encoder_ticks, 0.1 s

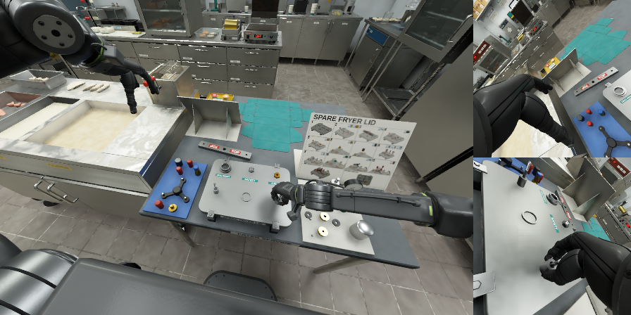R joints 77 49 -112 121 32 -42 57, 426 -95 872, 0 0 -100, 74 67 0, 14, tips 13 26 104, 20 51 105, 5 54 105, -9 36 47, -18 35 42. L joints 155 72 -131 116 91 -74 41, 469 322 1223, 0 0 -100, -100 0 0, 81, tips 13 11 103, 20 -89 104, 5 -90 105, -9 -34 56, -18 -33 50. Torso joints 772. Base. Camera 130 15 1438, 64 12 -76, 18 -98 0
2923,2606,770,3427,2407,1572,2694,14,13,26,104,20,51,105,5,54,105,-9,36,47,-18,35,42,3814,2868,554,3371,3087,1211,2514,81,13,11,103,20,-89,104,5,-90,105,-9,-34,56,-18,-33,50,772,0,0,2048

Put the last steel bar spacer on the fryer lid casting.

2920,2605,771,3424,2403,1573,2695,0,14,35,101,19,46,103,6,49,103,-9,36,47,-18,34,43,3814,2869,554,3371,3087,1211,2514,81,13,10,103,20,-89,104,6,-90,105,-9,-34,56,-18,-33,50,772,0,0,2048
